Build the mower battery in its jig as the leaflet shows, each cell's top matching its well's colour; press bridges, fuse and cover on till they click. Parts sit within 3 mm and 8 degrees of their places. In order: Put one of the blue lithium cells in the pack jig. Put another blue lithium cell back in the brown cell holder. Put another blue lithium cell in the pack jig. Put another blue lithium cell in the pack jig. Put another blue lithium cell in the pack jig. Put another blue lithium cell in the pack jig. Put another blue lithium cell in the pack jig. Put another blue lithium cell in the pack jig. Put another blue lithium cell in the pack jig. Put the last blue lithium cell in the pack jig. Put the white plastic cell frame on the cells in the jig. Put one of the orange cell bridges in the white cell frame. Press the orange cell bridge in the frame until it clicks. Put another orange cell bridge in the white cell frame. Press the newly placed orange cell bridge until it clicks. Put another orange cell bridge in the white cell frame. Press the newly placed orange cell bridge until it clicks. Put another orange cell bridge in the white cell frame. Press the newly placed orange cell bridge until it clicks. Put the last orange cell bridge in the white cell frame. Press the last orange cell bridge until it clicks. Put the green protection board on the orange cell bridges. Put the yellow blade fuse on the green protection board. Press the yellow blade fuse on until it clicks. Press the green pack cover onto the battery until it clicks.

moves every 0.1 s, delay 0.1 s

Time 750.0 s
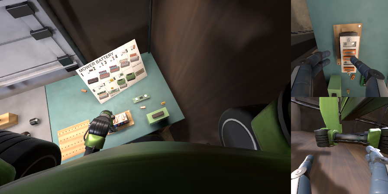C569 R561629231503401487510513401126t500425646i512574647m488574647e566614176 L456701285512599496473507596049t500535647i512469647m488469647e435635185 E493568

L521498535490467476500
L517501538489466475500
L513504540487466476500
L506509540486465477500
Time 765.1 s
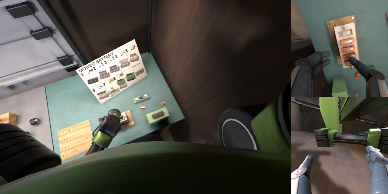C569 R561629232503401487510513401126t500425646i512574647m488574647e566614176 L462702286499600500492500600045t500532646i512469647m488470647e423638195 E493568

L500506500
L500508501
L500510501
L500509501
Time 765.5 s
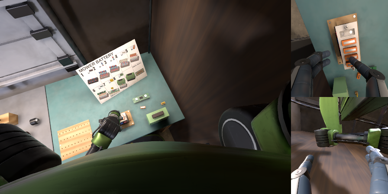C569 R561629231503401487510513401126t500425646i512574647m488574647e566614176 L462704285500600500492500600045t500532646i512469647m488470647e423637193 E493568

L500510500
L500512499
L500513499
hold
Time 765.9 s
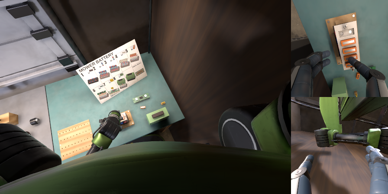C569 R561629232503401487510513401126t500425646i512574647m488574647e566614176 L463705286500600502492498600043t500530644i512469647m488470647e422637194 E493568

L500512498t500503502
hold
Lt500504503
hold
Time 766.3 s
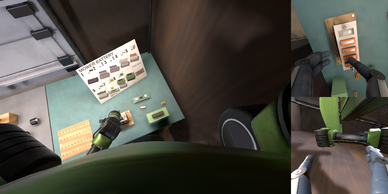C569 R561629232503401487510513401126t500425646i512574647m488574647e566614176 L463705287500600504492496600043t500529644i512469647m488470647e422637194 E493568

Lt500505503
hold
Lt500506503
L500510498
L500502498t500507503
L500493500495499500500
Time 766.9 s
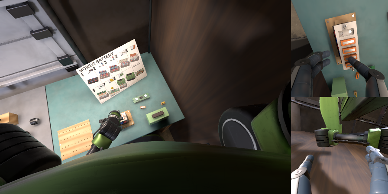C569 R561629232503401487510513401126t500425646i512574647m488574647e566614177 L463705287500600504492496600043t500530645i512469647m488470647e421637194 E493568

L504486506495493500500
L511484515495486499500
L524492527497475497500t500498499
L536505538498466495500t500496498
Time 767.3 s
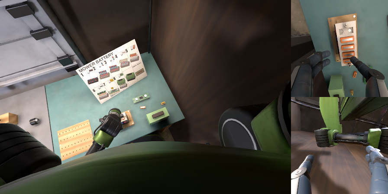C569 R561629231503401487510513401126t500425646i512574647m488574647e566614176 L465701288501600499482501598049t500536648i512469647m488470647e423639196 E493568

L542517545499460494500t500496498
L543524547499457493500
L540528547498457496500
L537527546495456500500
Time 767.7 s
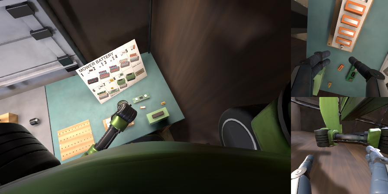C569 R561629231503401487510513401126t500425646i512574647m488574647e566614176 L478707302509600500440506580045t500532646i512469647m488470647e432649216 E493568

L537522542492457504500
L539516535490458506500
L538514523491461507500
L533515512494465508500
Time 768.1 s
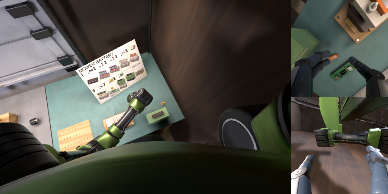C569 R561629231503401487510513401126t500425646i512574647m488574647e566614175 L491714315506600494409508540045t500532646i512469647m488470647e449653240 E493568

L521518504497475506500
L510520500499485504500
L503515499
hold
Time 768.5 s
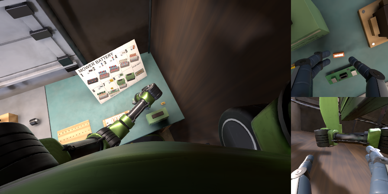C569 R561629231504401487510513401126t500425646i512574647m488574647e566614175 L498721317501600492401502512045t500532646i512469647m488470647e460650254 E493568

hold
L499501500
hold
hold
hold
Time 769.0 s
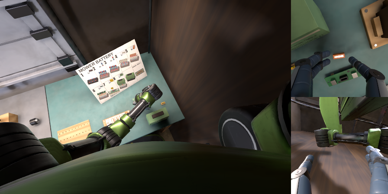C569 R561629231503401487510513401126t500425646i512574647m488574647e566614175 L498722317501600492401502512045t500532646i512469647m488470647e461650254 E493568

hold
hold
hold
L499500499
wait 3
L500507499
L501514498
L501518498
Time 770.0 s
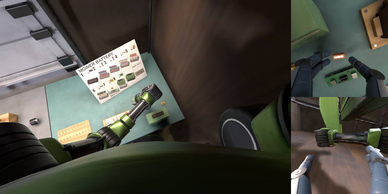C569 R561629231503401487510513401126t500425646i512574647m488574647e566614175 L498722317501600492401502512045t500532646i512469647m488470647e461650254 E493568

L501516498
L500510499
hold
hold
